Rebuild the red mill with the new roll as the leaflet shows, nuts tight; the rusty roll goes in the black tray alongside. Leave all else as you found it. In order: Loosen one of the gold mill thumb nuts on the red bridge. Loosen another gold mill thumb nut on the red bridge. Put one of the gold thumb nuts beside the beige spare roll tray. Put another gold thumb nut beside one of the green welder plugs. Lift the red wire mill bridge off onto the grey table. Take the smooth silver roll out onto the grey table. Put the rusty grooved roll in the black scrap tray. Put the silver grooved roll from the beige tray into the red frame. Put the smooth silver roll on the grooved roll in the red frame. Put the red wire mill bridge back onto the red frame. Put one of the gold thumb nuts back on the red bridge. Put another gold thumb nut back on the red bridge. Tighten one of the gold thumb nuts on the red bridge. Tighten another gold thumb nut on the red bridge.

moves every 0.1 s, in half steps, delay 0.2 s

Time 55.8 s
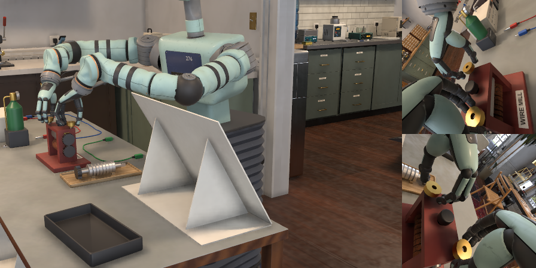C515 R376592650500600500477500403031t513518605i517561606m503561605e372549746 L398592634500600500596500473031t512483604i517439605m503439605e487562610

hold
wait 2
R498502501500498500500t500505500i500494500m500495500 L496502499499498498500t501496500i500504500m500505500
R498502501499496498500 L496502499499494498500
R496502499499494498500t500502500i500497500m500497500 L496502501500492500500i500504500m500505500
R496502499500484500500t500506498i500495498m500499499 L496500501500486500500t500497500i500499500m501500500
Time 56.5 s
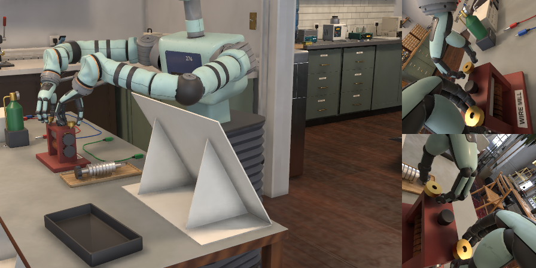C515 R376592650500600500477500403030t513518605i517561606m503561605e372549746 L398591634500600500596500474031t512483604i517439605m503439605e487562610

R496502501502452499500t501515495i500490496m500497498 L496502499499452498500t500497501
R496500499502420499500t502523492i500485494m500494497 L496502499499414498500t500498500i500503500m500502500e501482496
R496500499500404500500i499485495m500495498 L494500502498398501500t501490497i500509498m500506498
R498500499499402498500i499485495 L494500502498396501500t502482494i500514496m500509497
R497500497499402498500i499484495 L496500499500396500500t503480493i499514496m500509497
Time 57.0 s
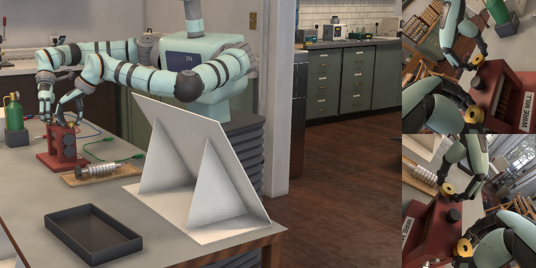C515 R376592650500600501504501400022t513522604i518557605m503556604e372552745 L398592634501600500600499502025t512479604i517441605m504442605e487560610

R499500496500400500500 L496500499500396500500t503479493i499514496m500510497
R499500498500400500500 L496500499498396499500
R499498498500408500500 L496498499498402499500
R499498498501442502500 L496498499498438501500m501508497
L498498501498478501500t502481494i499511497m501507498
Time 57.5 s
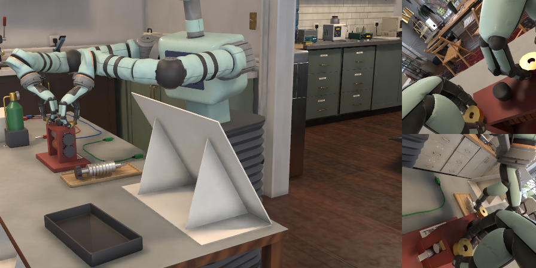C515 R376592650500600500587500452020t513523604i518557605m503555604e378556726 L398592634500600501545499589020t513477604i518444605m503445605e473551621

L498498501t502483495i499509497m501506498
L496500501499500498500t501491498i499505499m500504499
Lt501493498i500504499m500503499
R498500499500500500500 Lt501494498i500503499
Lt501495499i500503499m501503499
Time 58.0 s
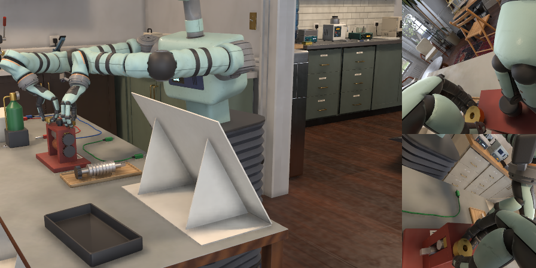C515 R376592650500600500597500475020t513523604i518556605m503555604e381554718 L398592634500600500519500598021t513478604i518444605m503445606e468547626

Lt501492499i499504499
Lt501487497i499508498m500505498
Lt502485495i499510497m500506497
Lt502484495i500511497m500508497
L496498501t501485496
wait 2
Lt502483495i499511497
hold
R498500501500502500500t500511497i499492498m500498499 L496498501500504500500t501492498i499506499m500504499
R498500501500508500500t501500500i500499500m500499500 L496498501500508500500t500501500i500500499m500501500
R498500499502534499500t500499500i500501500m500501500 L496500501500532500500i500499500m500499500
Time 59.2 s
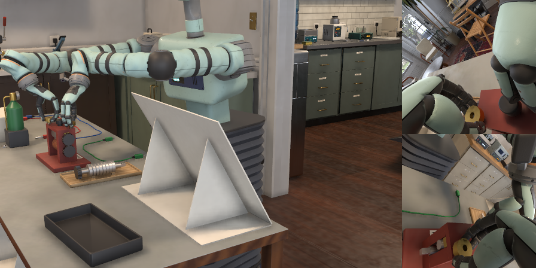C515 R376592650500600500597500475020t513523604i518556605m503555604e381554718 L398592634500600500519500598020t513477604i518444605m503445606e468547626

R496500499502572499500t500499500i500502500m500502500 L496500501500572500500t500501500i500499500m500498500
R496502501500598500500t500499500i500502500m500503500 L496500501502598499500t500502500i500498500m500498499
R497502503498606501500t501499500i500503500m500504500 L496502501500606500500t500503500i500498500m500498499
R497502503498606499500t501498500i500502500m500502500 L498502501500606500500t500504500i500497500m500497500
R496502501498606499500i500501500 L499502498500604500500t500502500i500498500
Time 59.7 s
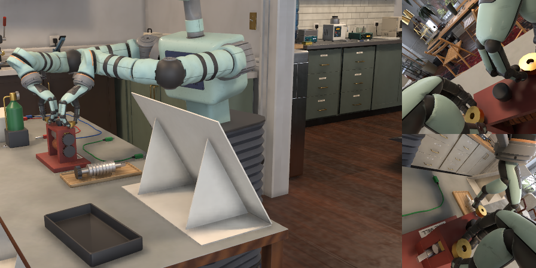C515 R376592650499600502574502433025t513520604i518559605m503557604e376556732 L398591635500600501563499578025t513479604i518442605m502442606e476553618

R496502501498606499500t500498500m500501501e491468537 L497502497502606499500m501498500
R496502501498604499500m500502501 L497504497502606499500
R496502501498606501500 L498502499502606501500t499500500
R496500501500606500500t499500500 L496500499502606499500
R496498499498582501500 L496502499502582499500
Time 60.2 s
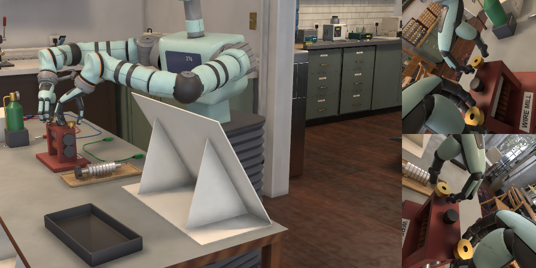C515 R376592650500600501484501401030t513518604i518561605m503560605e372550746 L398591635501600499599499489031t513482604i518439605m503439606e487562610

R494500500499540502500 L496502501502540501500i499500500
hold
hold
hold
hold
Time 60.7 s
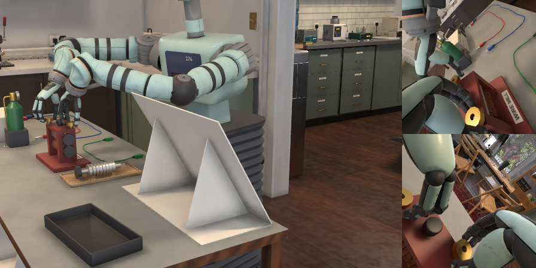C515 R376591650500600500432500426031t513517604i518561605m503560605e373545741 L398591635500600500577500436031t512482604i518439605m503439605e483563614

L495502497
L495502497
hold
L496502499
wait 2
R498502499500498500500t500502500i500497500m500498500 L496500499499498498500t500497500i500503500m500503500
R498502499500496500500t500505500i500495500m500496500 L496500499499496498500t500495500i500505500m500505500
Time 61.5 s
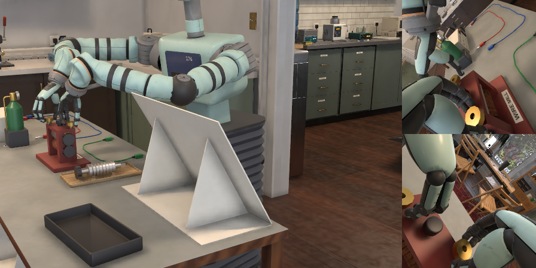C515 R376591650500600500433500426031t513517604i518561605m503560605e373545741 L398591634500600500577500437031t512482604i517439605m503439605e483563614

R498500501500494500500i500495500m500496500 L496500499500492500500i500505500m500505500
R496500501500486500500t500504500m500496500 L496502499500486500500t500498500i500502500m500501500
R496502501501452498500t500504499i500497499m501500500 L496502501500454500500t501490497i500506498m500502498
R496502501501418498500t501512497i499491497m501498499 L496502501500420500500t502482494i500511496m500505497
R496502499500404500500t502520494i499485495m500495498 L496500501500404500500t503478493i500514496m500506498
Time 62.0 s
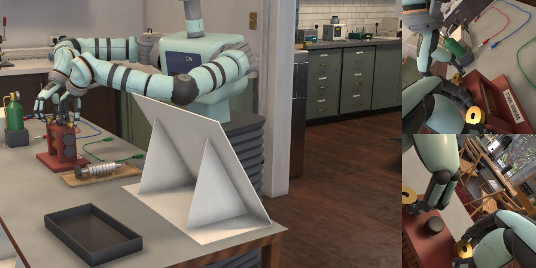C515 R376591650500600500437500422024t513521604i518557606m503556605e372546742 L398591634500600500581499442024t512480605i517442606m503443606e484563613

R494500500498402501500t501520493i499485495 L494500502502402499500i499513496
R494500500499402498500t501521493i499484495m500493498 L494500502502402499500t504479493i499514495m500506498e494478500
R495500497499402498500 L494500502500402500500
R495502497499400498500 L494500500500400500500t505479493
R495500497499400498500 L494500500500400500500
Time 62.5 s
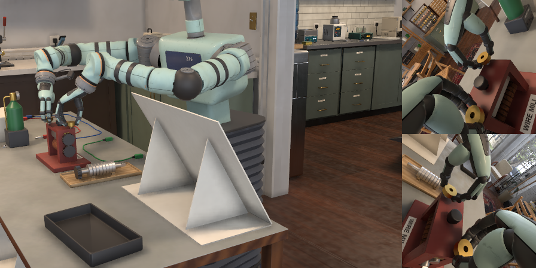C515 R376591650499600501518501402020t513523604i518556605m503555604e372552745 L398592634501600501597499523021t511477604i518444605m503444605e486558610

R495500497499402498500 L494500500498402499500
R497500497500406500500 L494498500498406499500
R497496497500426500500t501519493i500485495m501495498 L494494500498428499500
R497492497500452500500t500518494i500486496 L494492500499452498500
R497494497501476502500 L496494499499476498500
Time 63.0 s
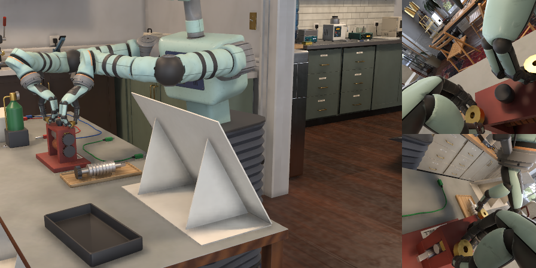C515 R376591650500600500585500447020t513523604i517556605m503555605e378556725 L398592634500600501548499588020t511477604i518444605m503445604e472549621

Ri499487496
Rt500517495m500496498 L494498502
Rt500516495i499488496
R498498499t500515496i499489497m500496499 L496498499t505480493i499513496m501504499
R498490499t500514496 L496490499t505482494i499511497
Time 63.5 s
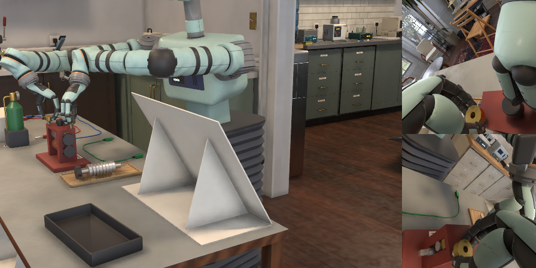C515 R376590650500600500597500475021t513523604i518556605m504555605e381553718 L398590634500600500519500598020t512477604i518444605m503445604e468545626

R496482499i499490497 L496478499500502500500t504483495m501503500
R496476499500506500500t501513496 L496470499500514500500t502485495i499510497
R498472501502514499500t502511498i500492498m500497499 L500470500500528500500t500486496
R504474507500520500500 L517478495500532500500t500487496
R513480517499522498500 L541488491499532498500m500503499
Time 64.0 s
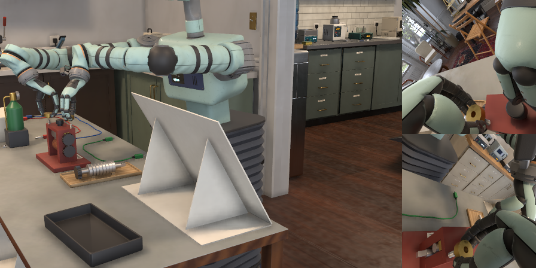C515 R376587650499600500596501473021t511522604i518556605m504556605e381552718 L398586634500600500524500597021t515477604i517443605m504445605e469543625

R526490537499522498500t502512497 L571494486501532498500t500488497
R538498552499522498500t502513496i499491497 L592500480501534498500i500510498
R547500560499522498500 L602500478499536498500e618522420
R552502563501524498500 L606502479501536498500m500502499
R552502565501524498500 L604502479501534498500
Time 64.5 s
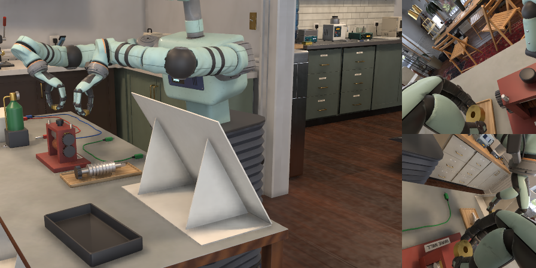C515 R383582657499600500589501455021t512522604i519556605m503556605e374552735 L413582631499600500553500585021t514478604i517443605m504445605e485544610

R552504565501524498500e494502582 L604502479501534498500
R550508564501524498500 L602504478501536496500
R547516560501526496500 L597510477499536496500
R541528553499528496500 L576522474499536498500
R534542545499528498500 L551536472501538498500
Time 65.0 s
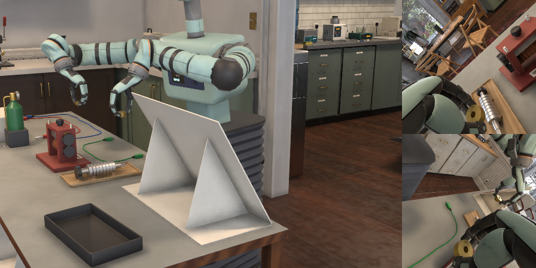C515 R397583674498600500576501435021t512522604i518556605m503556605e371553759 L442582626499600500578500562021t514477604i517443605m503444605e518550597

R523558533501528498500 L534546479501538498500t500488497e599536514
R512572522501526498500 L526554487499536498500
R505578511499526498500 L523566500499536498500
R501580504500524500500 L521574511500538500500
R498582501500524500500 L513578511500538500500
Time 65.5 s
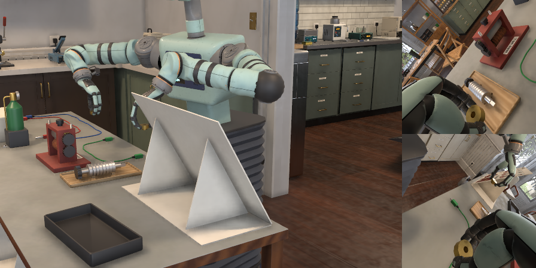C515 R406594685499600500558501419021t512522604i518556605m503556605e374555774 L457591620500600500594500534021t513477604i517443605m503444605e545559598

R496582501500524500500 L504580507499536498500
R494572502500520500500 L499582502501536498500
R496560501500516500500 L498578501500534500500
R496544499500510500500 L498562501500524500500
R496528501 L496540501500512500500
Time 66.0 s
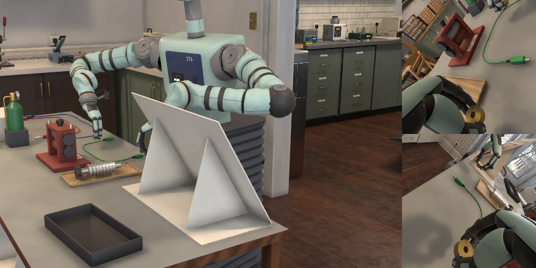C515 R407617686500600500537500407021t512522604i518556605m503556605e376566777 L461614622501600500600499496021t513477604i517443605m503444605e553570602

R496514501t502510498i499492498 L496518501
Rt502508499i499493499
Rt502509498i499493498
R496504501t502511498i499492498
Rt502509498i500493498m500498499 Lt500491498i500507498
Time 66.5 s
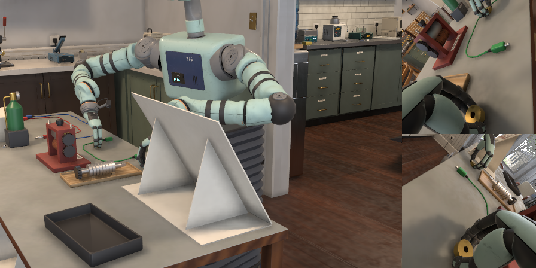C515 R407623686500600500532500405021t513522604i518556605m503556605e377570777 L461623622500600500599500484021t513477604i517443605m503444605e553575604

R496504501500504500500t500503500i500498500m500499500 L496502499500502500500t500497500i500502500m500501500
R496502501500506500500t500499500i500501500m500501500 L496502499500504500500t500501500i500499500m500499500
R496502501502506499500t500499500i500502500m500502500 L498502501500506500500t500501500m500498500
R496498501502506499500t500498500i500502500m500502500 L498500501500506500500t500502500i500498500m500497500
R496470499500514500500t500498500i500502500m500503500 L496494501t500502500i500498500m500497500
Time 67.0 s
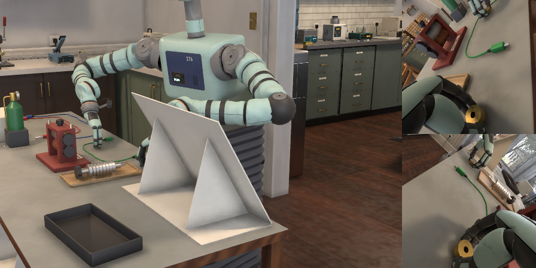C515 R407623686500600500530500405023t512521605i518557606m503556605e378571777 L461623622500600500599500483023t513479605i517442606m503444605e553575604

R496440499500522500500t500495500i500506500m500505500 L496484501t500505500i500494500m500495500
R496416501500528500500t500490500i500511500m500510500 L496462501499498498500t500510500i500490500m500490500
R494402500500534500500t500485500i500514500m500515500 L496438501499494498500t500515500i500486500m500485500
R485396489499536498500t500483500i500516500m500517500 L496426499500492500500t500514500i500488500m500486500
R480400480499536498500t500483500i500516500m500517500 L496420499500490500500
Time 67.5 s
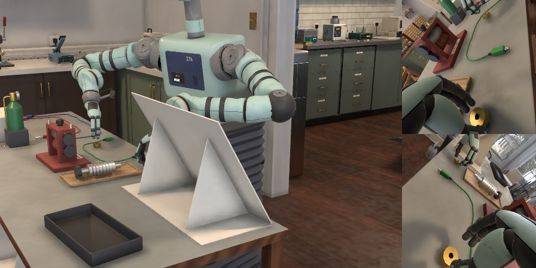C515 R407612686500600500514500401035t512516605i518564606m503563605e376564778 L461619622500600500598500481035t512484605i517436606m503437605e553572603

R484414479500536500500 L494418500502490499500
R490434478502536499500 L487418497502490499500
R488454470500536500500 L473422492500490500500
R482472461500536500500 L460430488500488500500
R474486449499536498500 L444446484502490499500
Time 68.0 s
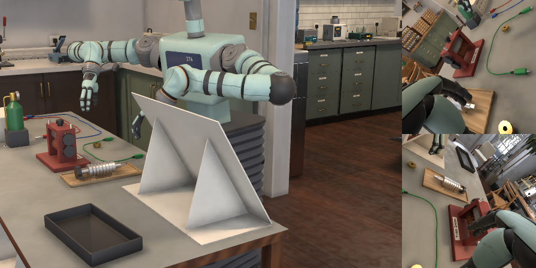C515 R404587681500600501480500402078t512494605i518585606m503584605e373550770 L460597622500600500600500490062t512498605i517424606m503423605e551558599

R469494436500536500500 L430460479500492500500
R465500430500536500500 L421478475500494500500
R465502430498538501500 L417490474500494500500
R465502430498538501500 L417498476498494501500
R463502431498536501500 L417500476499494502500
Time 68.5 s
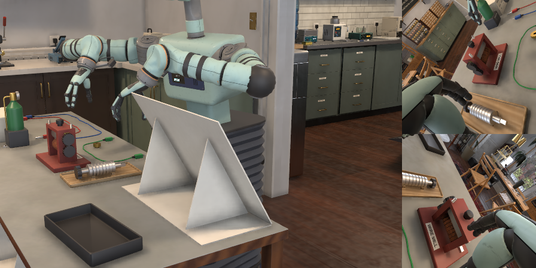C515 R399582668500600501450501413078t512494605i518585606m503584605e371547751 L447584617501600500600499498062t512498605i517424606m503423605e535554596

R465502430501536502500 L417500474499494502500e442516509
R466504432501536502500 L419502474499494502500
R471518445498528501500 L429504475499494502500
R480532464498518501500e517518454 L441504480
R490524484 L465502491498498501500
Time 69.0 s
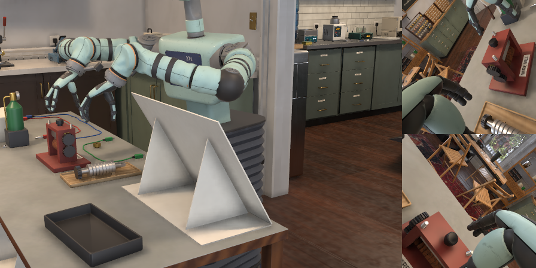C515 R389582647501600501421501439078t512494605i518585606m503584605e375545730 L423583610501600501600499504062t512498605i517424606m503423605e514557598

R495510497
hold
L498502499
R496508499t501502500m500497500
R495528497t501504500i499498500m500495500
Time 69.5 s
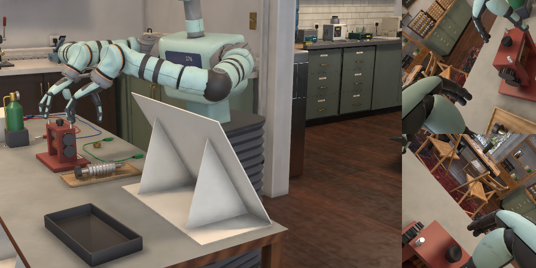C515 R387586642500600500416500445078t512494605i518585606m503584605e377548725 L416583607501600500600499506062t512498605i517424606m503423605e507557600

R496548499t500504500m500495500
R496548501t500504500i500498499m500495500
R496536501t500504500i500497499m500495500
R496518501t500504500i500497500m500495500
Rt500503500i500495500m500495500
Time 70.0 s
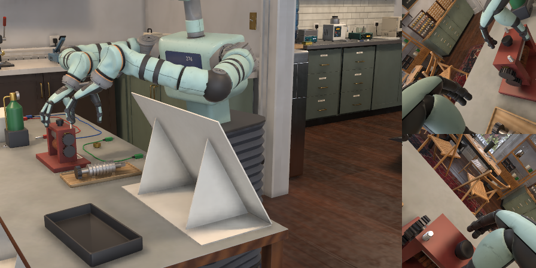C515 R387594642500600500416501445069t513499605i518582606m503579605e377553726 L416583607501600500600499506062t512498605i517424606m503423605e507557600

Rt500503500i500495500m500495500
R498502499t500503500i500496500m500495500
Rt500503500i500495500m500498500
Rt500503500i500495500m500501500
Rt500503500i500495500m500501500
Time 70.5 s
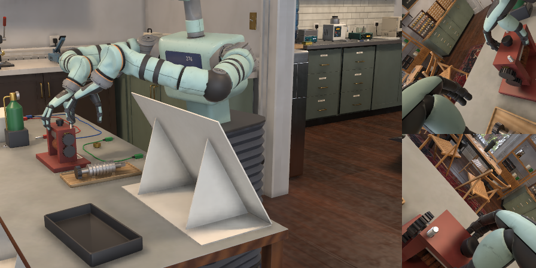C515 R387596642500600500416500445057t513504605i518575605m503572605e377554726 L416583607501600500600499506062t512498605i517424606m503423605e507557600

Rt500504500i501500500
Rt500505500i500496500m500497500
Rt501519498i500487499m500492499
Rt502532494i499478497m500488498
Rt502534492i499476496m501488498
Rt503536491i499475495m501486497
hold
R496500501
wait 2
R496488501
R496474501
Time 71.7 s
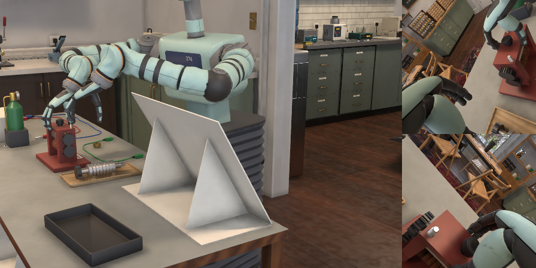C515 R387596642500600500417500445050t513508605i518570605m504571605e377554726 L416583607501600500600499506062t512498605i517424606m503423605e507557600

R498468501
R498464501
R498466501
R494468502 L495500503
R489462513500498500500 L487500512500494500500
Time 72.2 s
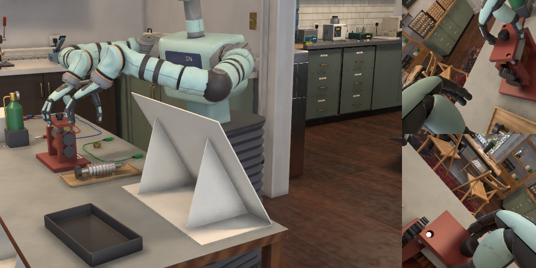C515 R387590642500600500417500445050t513508605i518570605m504571605e377550726 L416583607501600500600499506062t512498605i517424606m503423605e507557600

R484460533500496500500 L477500524500488500500
R471472563500492500500 L468500537500484500500
R459490589500490500500 L460500545500482500500
R454498601499488498500 L457500548500480500500
R454502601501488498500 L459500548500478500500
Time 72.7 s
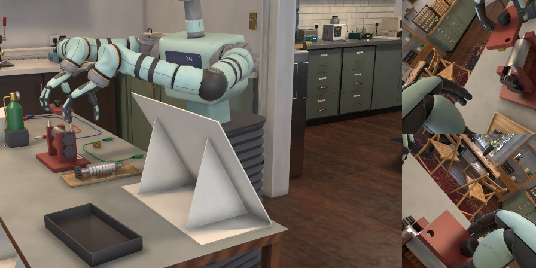C515 R384581650500600500418500442050t513508605i517570605m504571605e374545734 L412583612501600500599499514062t512498605i517424606m503423605e503556601

R455514596502486499500 L459500548500478500500
R458530592502486499500 L458502546500480500500
R466558575501490498500 L458502546501480502500
R474582552501492498500 L458500546499478502500
R485598529502494499500 L456500546498478501500
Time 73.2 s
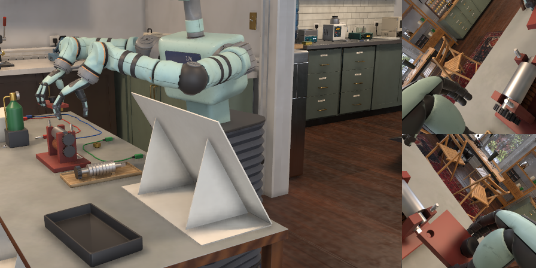C515 R373585676500600500426500432050t513508605i517570605m504571605e372546766 L401583625501600501594499533062t512498605i517424606m503423605e489553607

R492604510500496500500 L458502546500480500500
R495602503 L463510541500482500500
R498594501500498500500 L470516535500484500500
R500568500500498500500 L479524522500490500500
R500542500 L488528511
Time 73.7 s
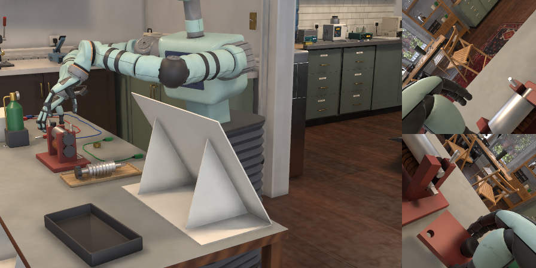C515 R369611684500600500430500429050t513508605i517570605m504571605e374558774 L391584637500600500586499551062t512498605i517424606m503423605e476551618

R498520499 L495518503
L498506499
L498502499
hold
R498502501t501528494i500481497m500490498 L496506499t500497500i500501500m500503500
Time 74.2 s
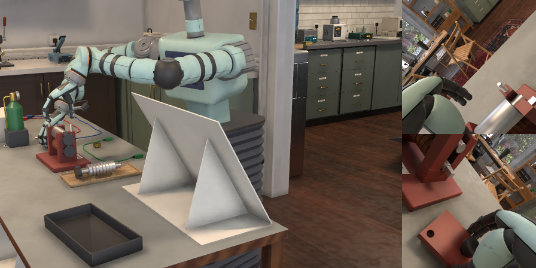C515 R369622684500600500431500428050t513508605i517570605m504571605e375564774 L388589641500600500584499555062t512498605i517424606m503423605e473553621

R498502501500502500500t500510500i500494500m500497500 L496526499t500495500i500503500m500505500
R498500501500504500500t500499500i500501500m500501500 L498548501m500505500
R498500499500504500500t500499500m500501500 L498558501t500495500i500503500m500505500
R496498499500504500500t501499500i500502500m500502500 L496554499t500496500i500503500m500505500
R496486501500504500500t501498500i500502500m500502500 L496540499t500496500i500503500m500505500
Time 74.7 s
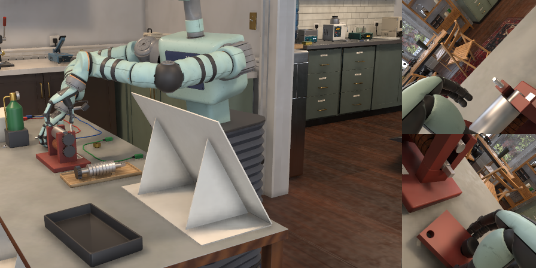C515 R369622684500600500429500429053t513507605i518571605m503572605e375564773 L388594640500600500584499555055t512494605i517426606m503427605e473556621

R497470503t501494499i500505500m500505500 L496524501t500496500i500503500m500505500
R493446506t500491499i500509500m500509500 L496510501t500496500i500504500m500505500
R490426511t500494500i500506500m500506500 Lt500496500m500505500
R483416521499498498500t499498500i500502500m500502500 Lt500496500i500504500m500505500
R476418529 Lt500496500i500505500m500505500
